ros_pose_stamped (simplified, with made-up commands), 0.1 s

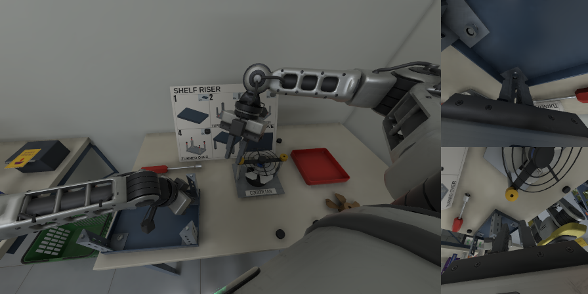R 346 -190 174, -22 36 -91, -85 -53 0, 24. L 358 -36 26, 17 -39 -91, 92 40 0, 12. Base. Head -26 46. Camera 113 -35 499, 63 -30 -72, -44 -90 0
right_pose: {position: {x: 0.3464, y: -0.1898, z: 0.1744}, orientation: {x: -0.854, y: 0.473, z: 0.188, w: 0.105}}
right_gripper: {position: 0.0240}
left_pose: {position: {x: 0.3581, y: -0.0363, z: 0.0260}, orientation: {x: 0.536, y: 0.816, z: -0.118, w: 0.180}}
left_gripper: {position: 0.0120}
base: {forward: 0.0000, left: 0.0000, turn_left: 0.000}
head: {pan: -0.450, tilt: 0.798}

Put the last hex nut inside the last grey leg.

left_gripper: {position: 0.0240}
head: {pan: -0.452, tilt: 0.796}
